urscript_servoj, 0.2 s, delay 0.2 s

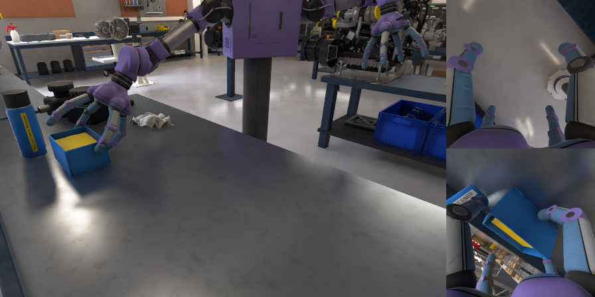R joints 11 58 89 50 -95 0, 587 -764 980, 31 -59 -75, 89 47 0, 169, tips 0 -98 180, 63 0 179, 0 91 183, -109 0 179. L joints 7 101 133 -122 95 -45, 460 412 1132, 30 11 -95, 49 -87 5, 195, tips 0 110 179, 110 0 179, 0 -110 179, -110 0 179. Camera 1434 -569 1308, -87 23 -43, 26 97 -1
servoj([0.1881, 1.0049, 1.5520, 0.8674, -1.6615, 0.0027]) # right
rq_move(34) # right
set_thumb([0.000, -0.098, 0.180]) # right
set_index([0.063, 0.000, 0.179]) # right
set_middle([0.000, 0.091, 0.183]) # right
set_ring([-0.109, 0.000, 0.179]) # right
servoj([0.1267, 1.7637, 2.3180, -2.1316, 1.6599, -0.7865]) # left
rq_move(0) # left
set_thumb([0.000, 0.110, 0.179]) # left
set_index([0.110, 0.000, 0.179]) # left
set_middle([0.000, -0.110, 0.179]) # left
set_ring([-0.110, 0.000, 0.179]) # left

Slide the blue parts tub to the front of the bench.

rq_move(71) # right
set_thumb([0.000, -0.082, 0.178]) # right
set_middle([-0.001, 0.078, 0.183]) # right
servoj([0.1274, 1.7620, 2.3180, -2.1332, 1.6619, -0.7876]) # left
